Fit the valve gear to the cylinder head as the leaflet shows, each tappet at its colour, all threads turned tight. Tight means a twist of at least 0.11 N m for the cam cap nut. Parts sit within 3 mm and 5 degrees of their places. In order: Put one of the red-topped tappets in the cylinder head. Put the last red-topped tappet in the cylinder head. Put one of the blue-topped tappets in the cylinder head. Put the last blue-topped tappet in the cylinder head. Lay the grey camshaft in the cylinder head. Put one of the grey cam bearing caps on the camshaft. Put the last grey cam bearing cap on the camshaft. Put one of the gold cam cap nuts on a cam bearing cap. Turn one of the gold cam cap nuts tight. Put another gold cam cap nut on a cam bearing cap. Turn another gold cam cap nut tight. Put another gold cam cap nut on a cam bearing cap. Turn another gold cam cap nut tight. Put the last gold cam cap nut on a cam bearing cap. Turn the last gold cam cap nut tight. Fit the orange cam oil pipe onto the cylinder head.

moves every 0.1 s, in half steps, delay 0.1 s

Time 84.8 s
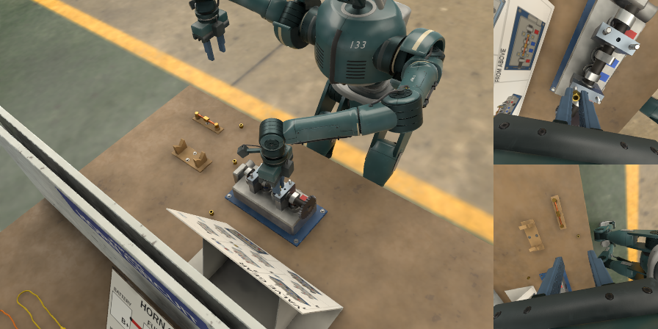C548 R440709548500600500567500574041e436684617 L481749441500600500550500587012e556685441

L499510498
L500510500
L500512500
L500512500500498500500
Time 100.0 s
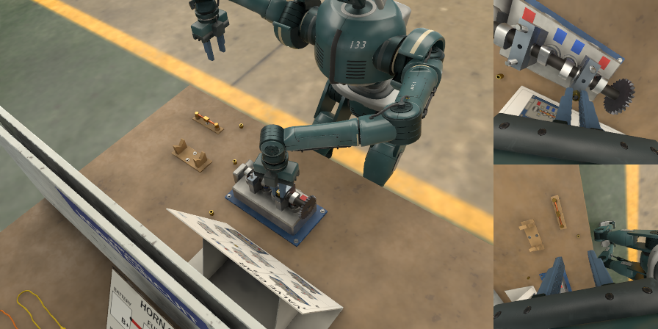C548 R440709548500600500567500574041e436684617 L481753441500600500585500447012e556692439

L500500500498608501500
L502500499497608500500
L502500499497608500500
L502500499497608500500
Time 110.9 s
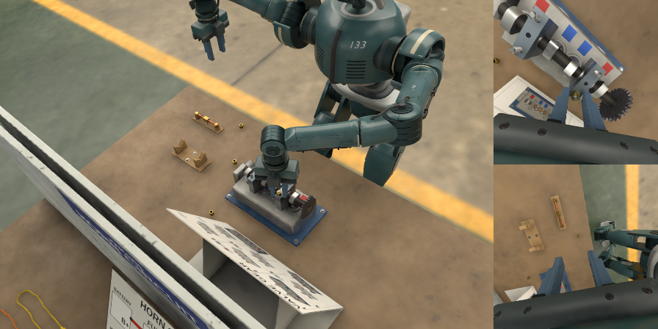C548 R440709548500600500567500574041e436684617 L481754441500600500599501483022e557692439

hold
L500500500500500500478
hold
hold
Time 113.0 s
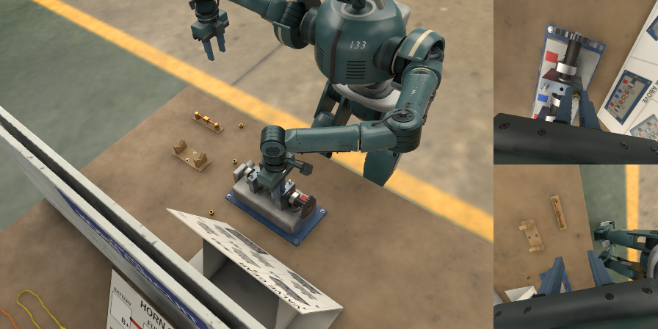C548 R440709548500600500567500574041e436685617 L481754441499600501431500427012e557697438

L502502499497604500500
L502502499497604500500
L502502499496604501500
L502502499496604501500
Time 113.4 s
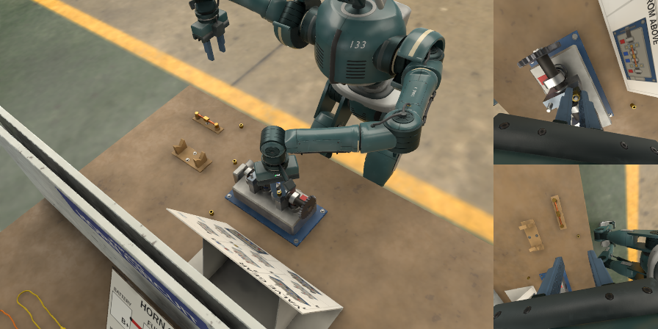C548 R440709548500600500567500574041e436684617 L481754441500600501400500496012e556698438

L502502499497604500500
L500502500497600500500
L500502500497578500500
L500502500497554500500
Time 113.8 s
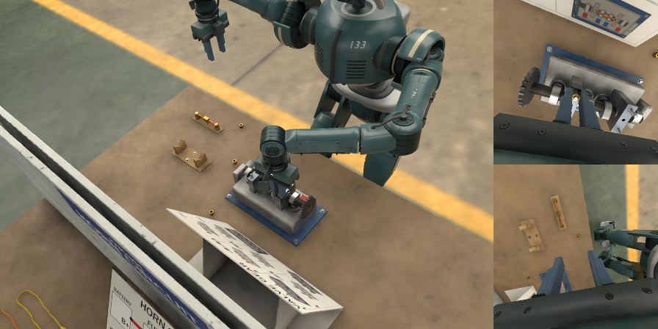C548 R440709548500600500567500574041e436684617 L481754441500600500425500566012e556699438

L500502500500542500500
L500502500500538500500
L500500500500524500500
L500500500500510500500
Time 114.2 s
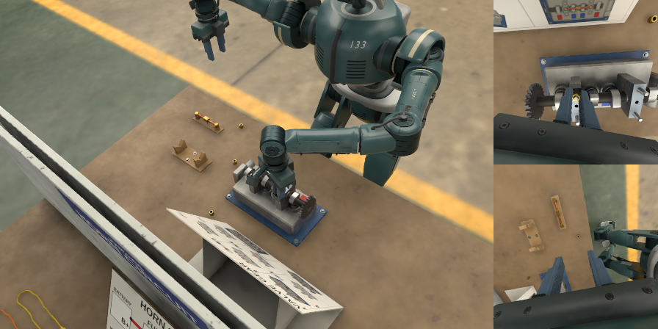C548 R440709548500600500567500574041e436684617 L481754441500600500452500588013e556700438

hold
hold
L500500500500502500510
hold
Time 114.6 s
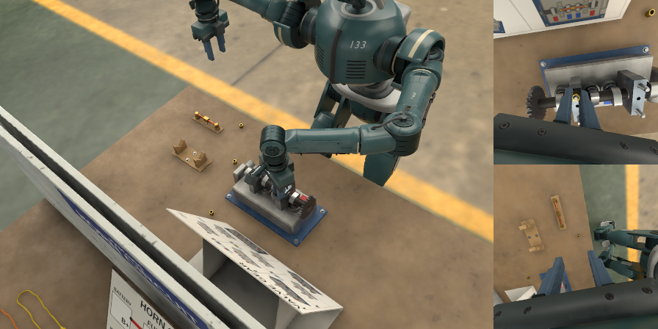C548 R440709548500600500567500574041e436684617 L481754441500600500455500589013e556700438

hold
hold
R502508499 L500492500
R505520496500498500500 L500478500
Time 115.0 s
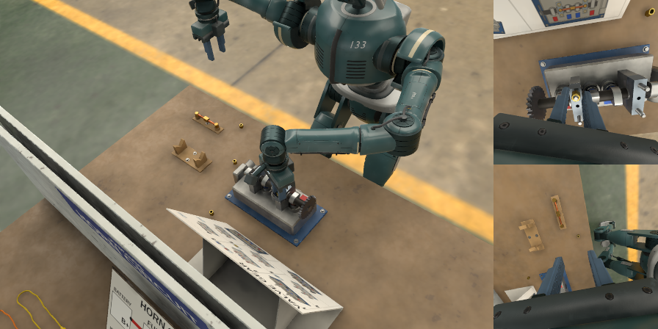C548 R440709548500600500567500574041e436684617 L481754441500600500456500590023e556700438

R510540490500492500492 L513460501500498500500
R517562485500484500500 L536444501500494500500e536466491
R520580483500480500500 L560438501500488500518
R521592482500478500500 L577438501500482500500
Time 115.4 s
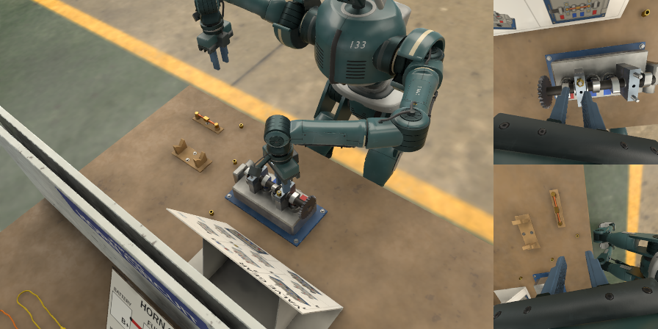C548 R442720546500600500561500580033e435687617 L486744441500600500453500588023e560696437

R521598482500478500500 L586442502502478499500
R518598484500482500500e492520496 L590446501502476499500
R513600488499488498500e494520495 L593450502502474499500
R509600491500490500500e492520496 L596452502502472499500
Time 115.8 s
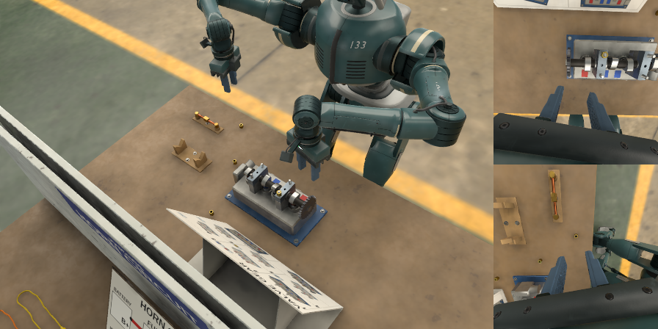C548 R446741542500600500548500588033e433692616 L504732441500600499439500580041e576690434

R505600494498494501500e492522493 L596454502502474499500
R504602495e492526489 L596454502502474499500
R503596498e492522489 L596454502502474499500
R502584499 L596454502502474499500
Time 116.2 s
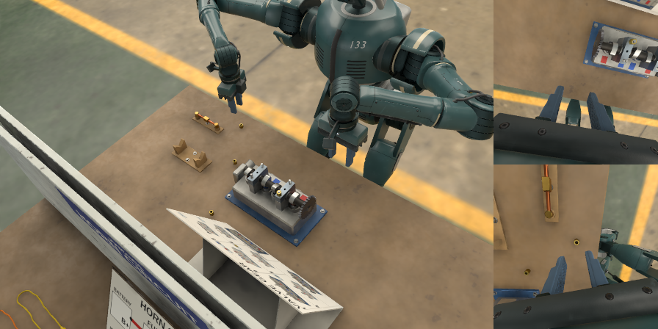C548 R448763541500600500545500589033e432697614 L525722441500600500425500566041e595688434

R500566500 L598456502502472499500
R500544500 L597458501502472499500
R500524500 L593460499500476500500
R500508500 L584468500500478500500e571500530
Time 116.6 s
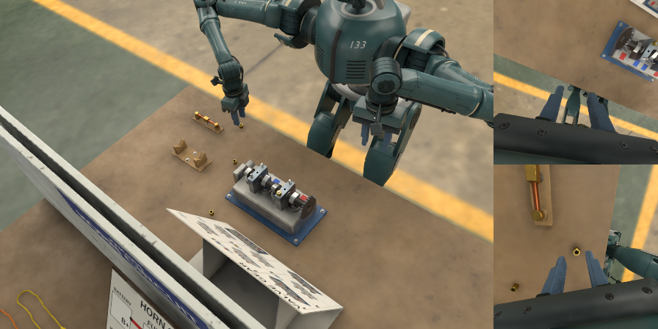C548 R448776541500600500545500589033e430700611 L546712441499600500413500550041e613688437

L566482502502484499500e560492531
L538496502e537498520
L517506500
R500500500
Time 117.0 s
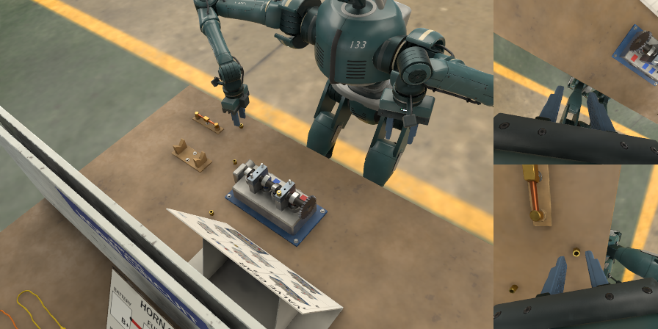C548 R448777541500600500545500589033e430701611 L558709442500600500409500542041e625688443

hold
hold
R500506500502514499500
R500512500502528499500
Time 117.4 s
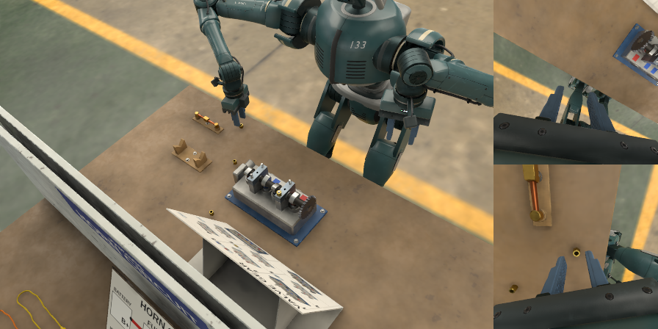C548 R448777541500600500546500589033e430701611 L558710442500600500409500542041e626689443

R500514500500532500500
R501514502500532500500
R501514502500528500500
R500516500500524500500
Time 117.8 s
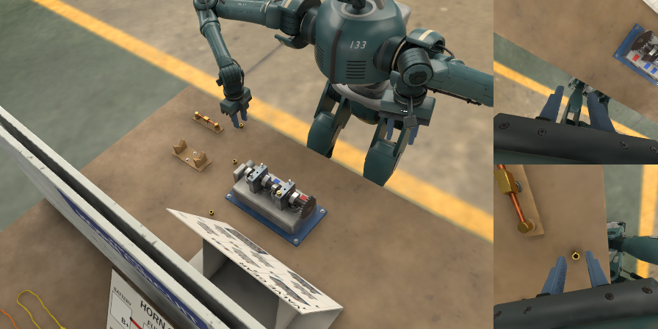C548 R448780541500600500566500575033e430702610 L558710442500600500409500542041e626689443

R500520500500514500500
R500520500
hold
R500504500
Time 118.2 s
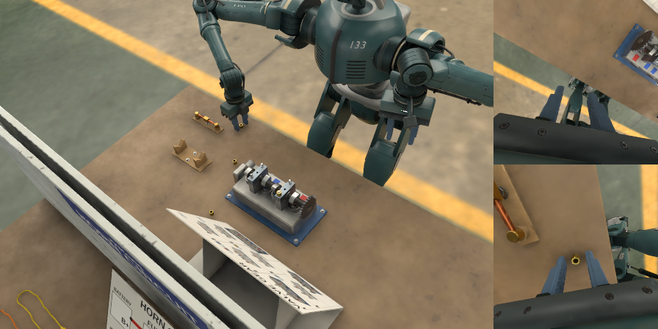C548 R448784541500600500572500569033e429703609 L558710442500600500409500542041e626689443

hold
R500500500500500500468
hold
hold
hold
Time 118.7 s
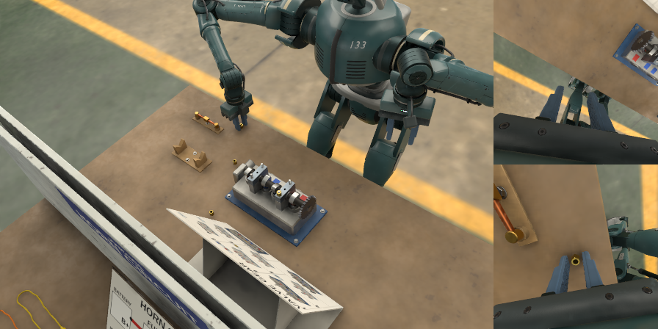C548 R448784541500600500572500569018e429703609 L558710442500600500409500542041e626689443

hold
hold
R500492500
R500478500
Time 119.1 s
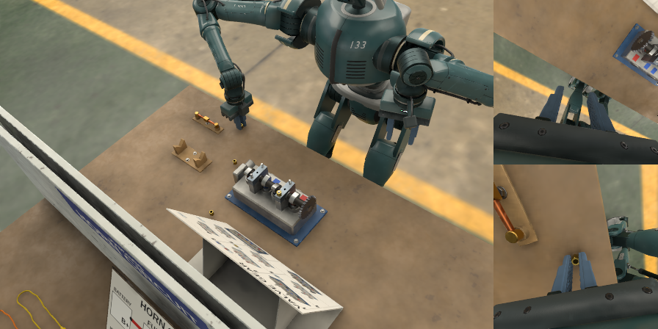C548 R448784541500600500572500569012e429703609 L558710442500600500409500542041e626689443

R502462486500498500500
R510448463500494500500
R517444438502488499500
R522446425502482499500
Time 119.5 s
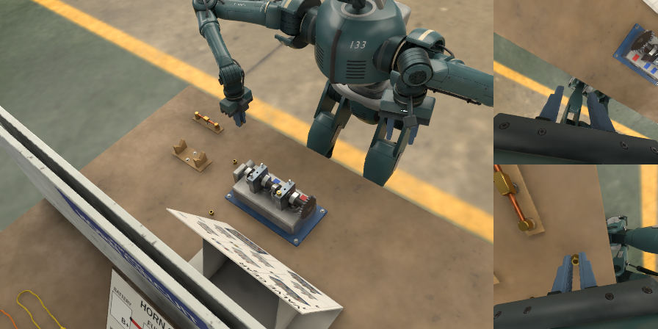C548 R449776537500600500571500571012e429701607 L558709442500600500409500542041e626689443

R525448415500480500500
R525452409499478498500
R525456409499476498500
R524458408500476500500
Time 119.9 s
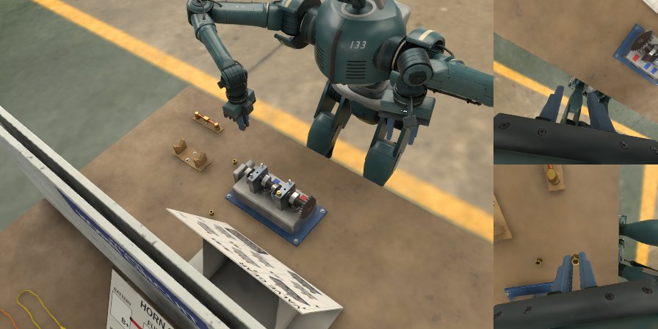C548 R454765520500600501560499580012e427694587 L558710442500600500409500542041e625689443

R526460407498478501500
R526460407497478500500
R525460409499476498500
R524460408500476500500e533480414
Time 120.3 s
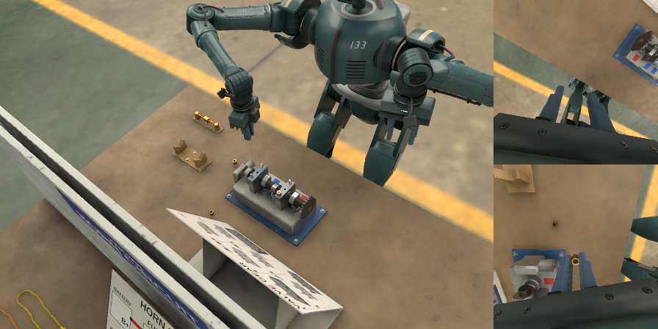C548 R459756499500600500545499589012e430689567 L558710442500600500409500542041e625689443

R526460407498476501500e539480417
R526460407498476501500
R525468412500480500500
R521482420500484500500
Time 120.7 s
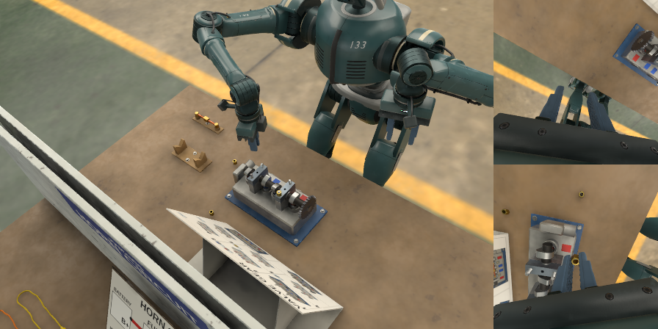C548 R465747479500600501528499596012e438686549 L558710442500600500409500542041e625689443

R516498441497488500500
R508514470
R501518492498476501500
R499510498500434500500
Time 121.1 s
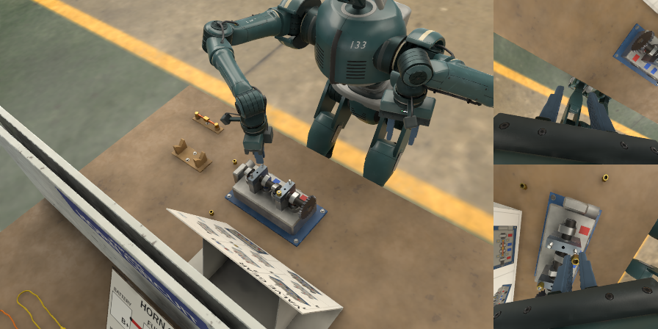C548 R468746467501600500519500598012e445687538 L558710441500600500409500542041e625689443

R500502500500402500500
R500500500499394498500
R498502501497392500500e495506504
R498500501498392501500
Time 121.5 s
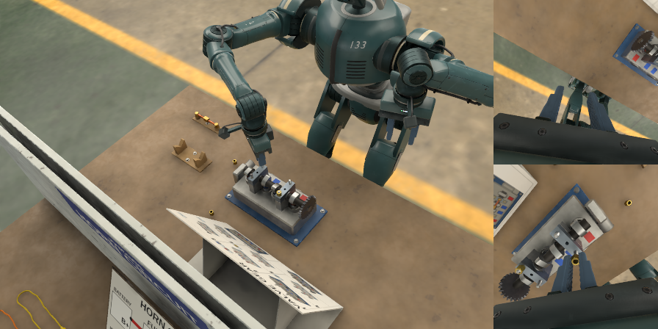C548 R468747466501600500458500591012e444691537 L558710442500600500409500542041e626689443

R500500500500392500500
R500500500500392500500
R500500500500416500500
R501500502500460500500
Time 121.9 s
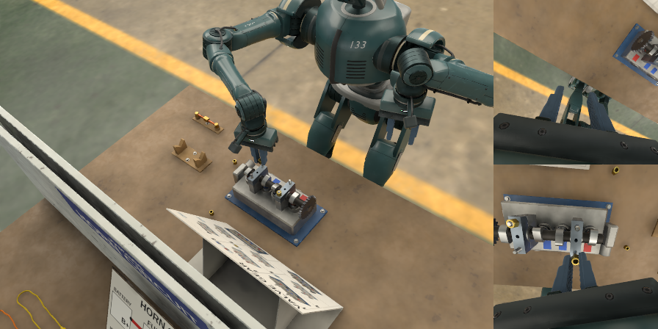C548 R468747466501600500405500532012e443693537 L558710442500600500409500542041e626689443

R500500500500488500500
hold
hold
R502502499
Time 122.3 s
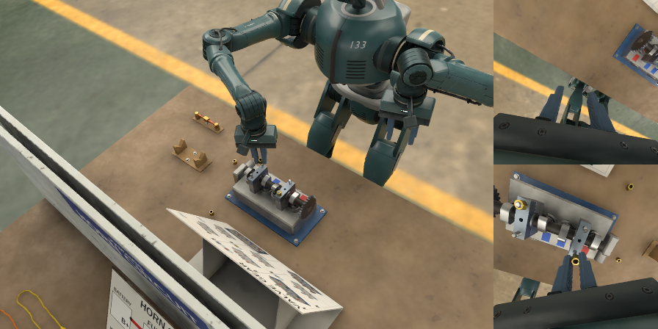C548 R468747466500600501401500514012e443693537 L558710442500600500409500542041e626689443

R503504500
R503508500
R500510500
R500510500
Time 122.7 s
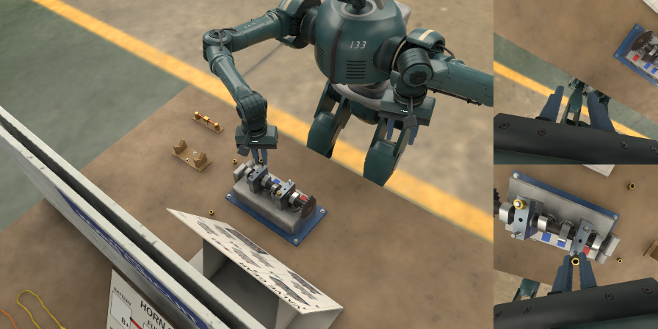C548 R468748466500600501401500514012e443694537 L558710442500600500409500542041e626689443

R500512500
R500512500
R500514500
R500512500
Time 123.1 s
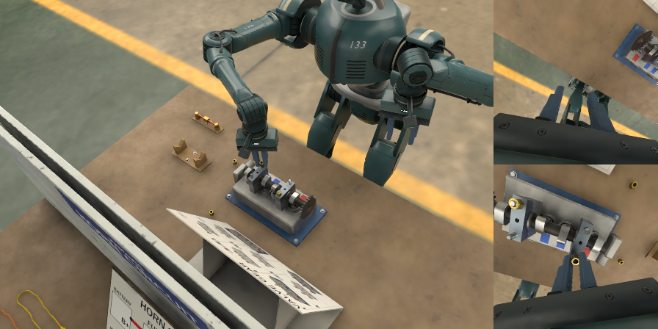C548 R468751467500600501401500514012e443695537 L558710442500600500409500542041e626689443

R500510500
R500500500
hold
hold
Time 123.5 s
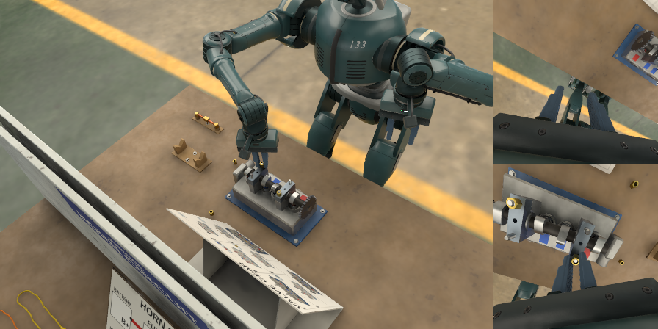C548 R468752467500600501401500514012e443695537 L558710442500600500409500542041e626689443

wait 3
R499500498500546500500
R499500498500592500500
R499500498500608500500
R499500498500610500500
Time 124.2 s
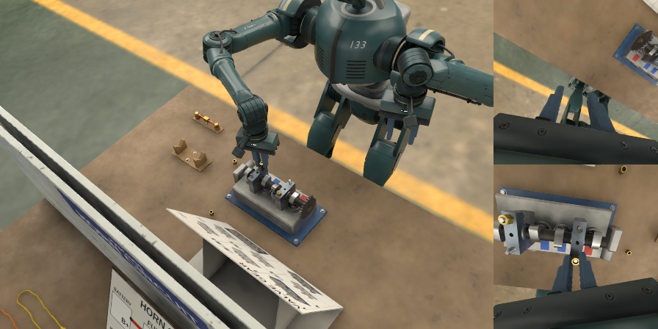C548 R469752467500600500411500545012e443695537 L558710442500600500409500542041e626689443

R499500498500608500500
R499500498500610500500e503486500
R499500498502610499500
R497500500502610499500
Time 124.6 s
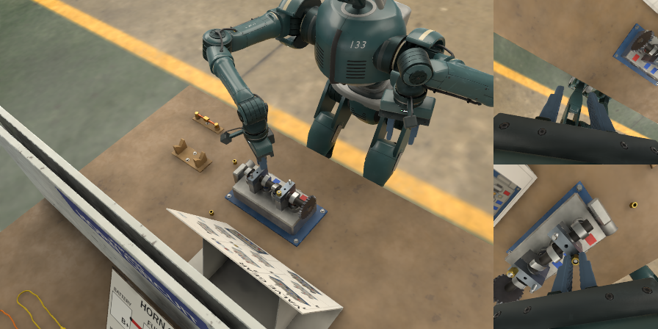C548 R469752467500600500472500596012e443693537 L558710442500600500409500542041e626689443

R497500500503608500500
R497500500501610502500
R497500500501610502500e506482501
R498500501503610500500
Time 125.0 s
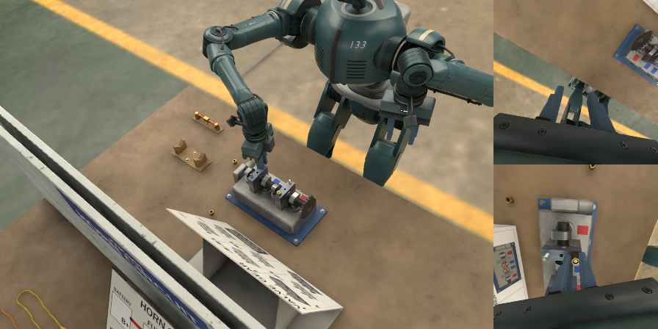C548 R469752466501600500551500586012e444691537 L558710442500600500409500542041e626689443

R498500501503610500500
R498500501503610500500
R498500501503608500500
R500500500503608500500
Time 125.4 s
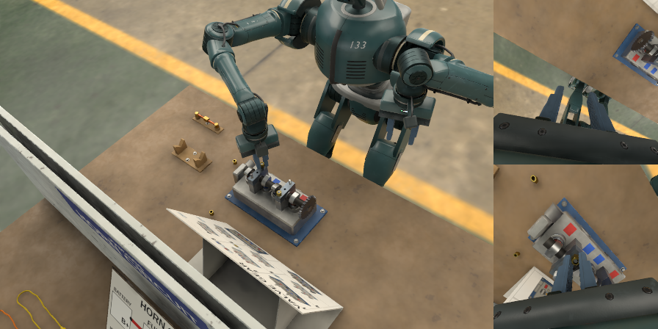C548 R468752466501600500598499521012e445688537 L558710441500600500409500542041e625689443

R500500500501608502500e509478499
R500500500501610502500
R500502500502610499500
R500502500502610499500
